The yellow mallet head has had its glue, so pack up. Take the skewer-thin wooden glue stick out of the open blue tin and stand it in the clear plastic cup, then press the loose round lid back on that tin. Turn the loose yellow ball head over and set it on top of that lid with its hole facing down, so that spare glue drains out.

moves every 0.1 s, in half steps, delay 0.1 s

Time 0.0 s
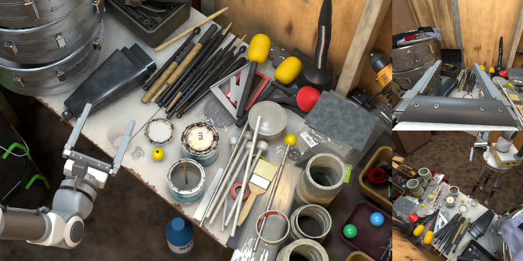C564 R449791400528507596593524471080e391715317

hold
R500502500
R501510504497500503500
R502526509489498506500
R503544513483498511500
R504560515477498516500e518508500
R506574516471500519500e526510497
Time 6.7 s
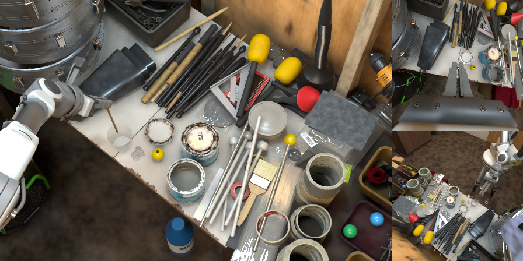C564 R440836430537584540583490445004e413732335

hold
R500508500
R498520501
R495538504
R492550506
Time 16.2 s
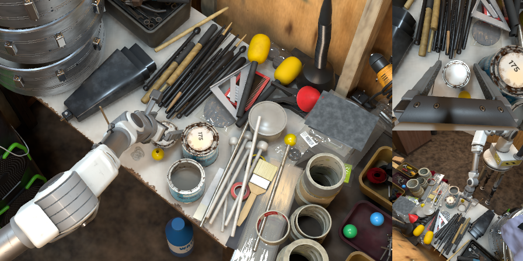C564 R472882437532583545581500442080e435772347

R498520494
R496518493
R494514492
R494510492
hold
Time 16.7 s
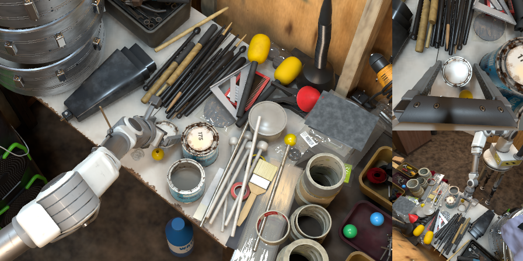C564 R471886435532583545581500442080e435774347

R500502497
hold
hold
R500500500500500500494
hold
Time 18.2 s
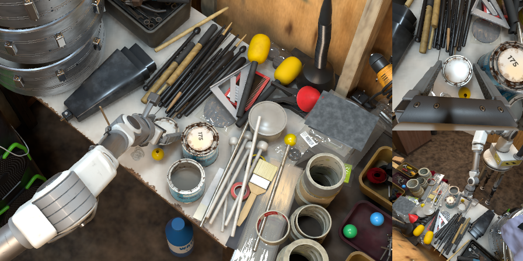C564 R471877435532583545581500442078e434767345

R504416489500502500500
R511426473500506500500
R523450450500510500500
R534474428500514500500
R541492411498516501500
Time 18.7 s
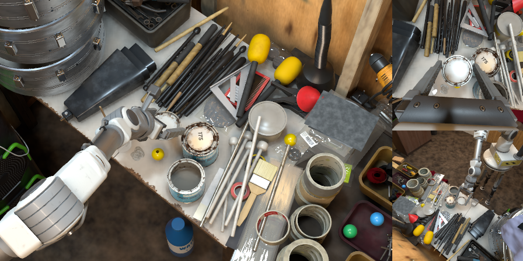C564 R475862426535583543577500437078e432754336

R543498404498516501500
R543502404500518500500
R543502407500518500500e503480456
R534508422500514500500
R525514443500510500500
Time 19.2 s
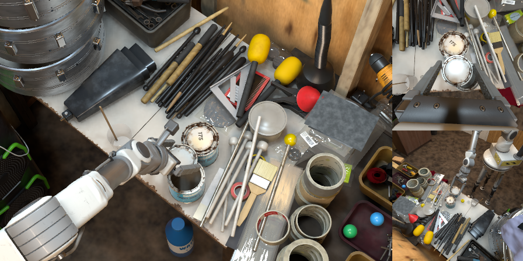C564 R485862403541583538568500426078e433748325

R513518466500506500500
R507518484
R503514495
hold
hold
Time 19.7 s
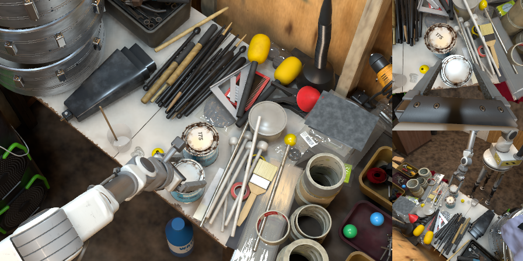C564 R487866398542583536566500425078e434750323

hold
R500502503
R498506504
R497512505
R497514503
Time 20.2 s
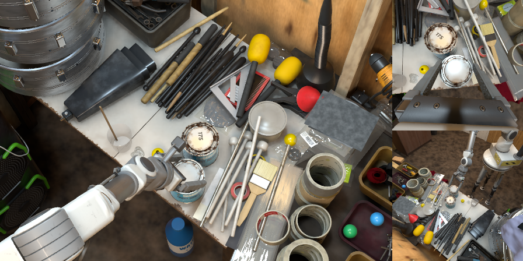C564 R487867399542583536566500425078e435751323

R498512501
R500506500
hold
R500502500500500500510
hold
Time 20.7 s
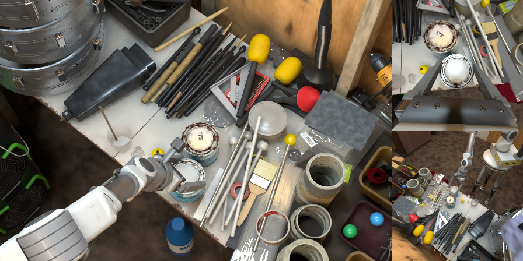C564 R487869399542583537566500425080e436753323

hold
R500498500
R501494502
R501488502
R501486502
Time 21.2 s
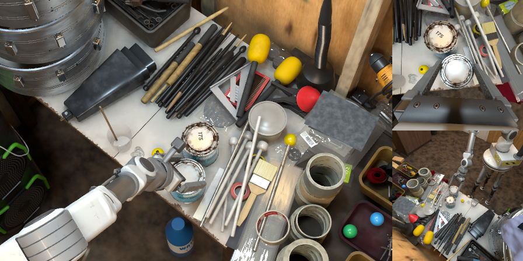C564 R487868399542583537566500425080e435752323

R499486498
R497490497500500500460
R495496494500500500460
R495500494500500500460
R495502494500500500460
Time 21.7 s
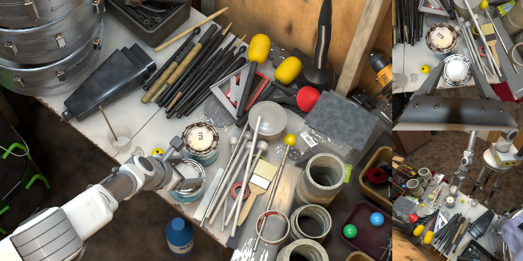C564 R486866398542583537566500425050e434750323

R496502495500500500460
R496502495500502500464
R497502497
hold
hold
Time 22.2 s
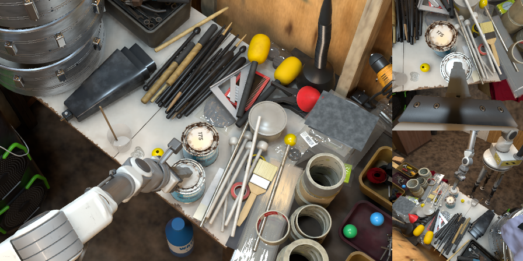C564 R486866397542583536565500424000e435750322

hold
R500504500
R498508501
R498510501
R498512501
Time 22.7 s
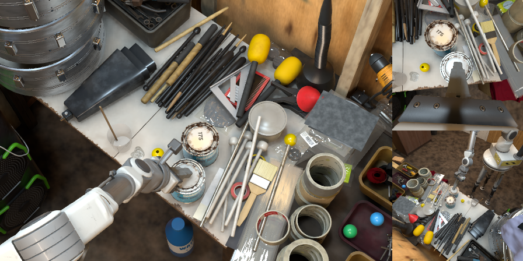C564 R485867397542583536565500424000e435751322

R500512500
R500512500
R499516498
R499522498
R499526498
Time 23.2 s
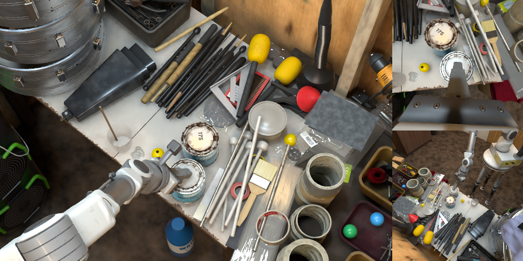C564 R485868397543583537565500424000e436752321

R499530498
R502534499
R502540499
R501504502498500501500
R500504500497500503500
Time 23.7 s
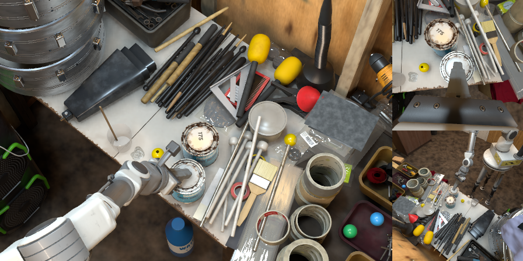C564 R485868397543582537565500424000e437753320

hold
hold
hold
hold
R497496500502498499500
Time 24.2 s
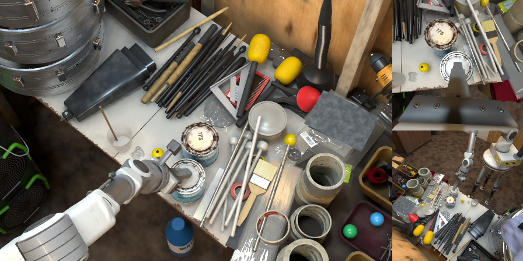C564 R485868398543583536565500424000e436752321

R495488504506498495500
R486482514514496486500
R478482526523494478540
R468484543533492470540
R461488550536490465540
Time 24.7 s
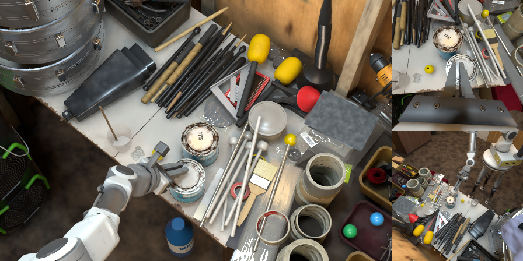C564 R481865402552570549568501427021e443761309

R457492554539490462527
R455498553540490461500
R462510545539492462500
R467526538536492465500
R475540529534492466500
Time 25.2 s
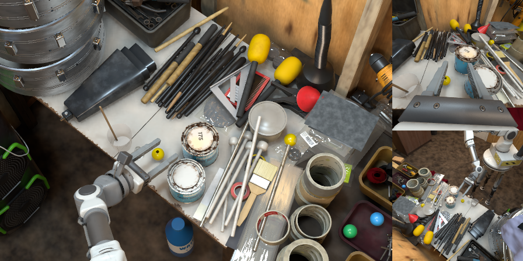C564 R471865414564531570574502433048e451795304

R480548522531492469500
R484542516525492477500
R488530510517494483500
R494516505509498490500
R497508503
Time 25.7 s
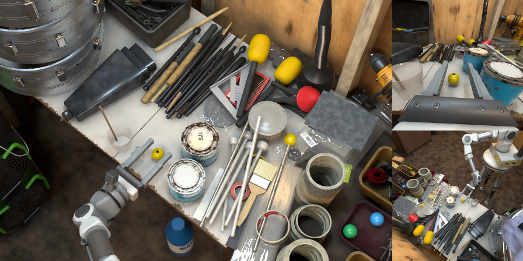C564 R468874418564505577577500436048e449818306

hold
R498500501500498500500
hold
hold
R500506500
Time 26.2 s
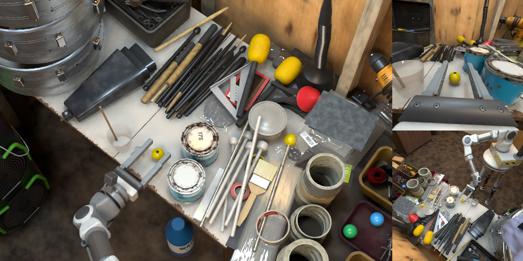C564 R467874418563505577578500437048e449818306

R498516501
R497528505e494518515
R495536507e493524519
R497538505
R498532501
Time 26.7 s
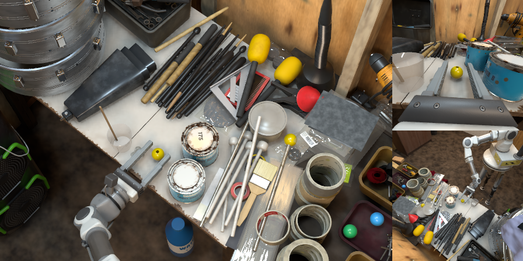C564 R467881419563505577578500437048e448823309

R498520501
R500512500
hold
R500502500
hold
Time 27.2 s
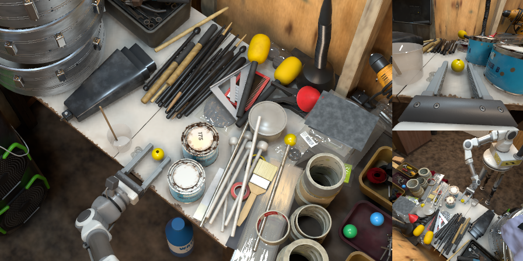C564 R467884419563505578578500437048e447825309

R500500500500500500480
hold
hold
hold
hold
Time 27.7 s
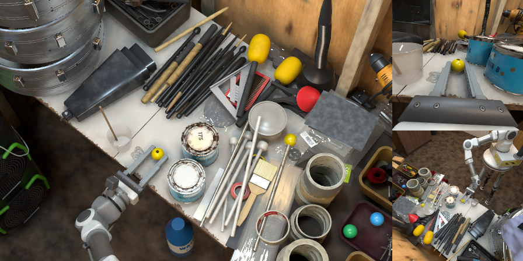C564 R467884419563505578578500437031e447825309

R500500500500500500495
hold
hold
R500490500495500494500
R500478500487500485500
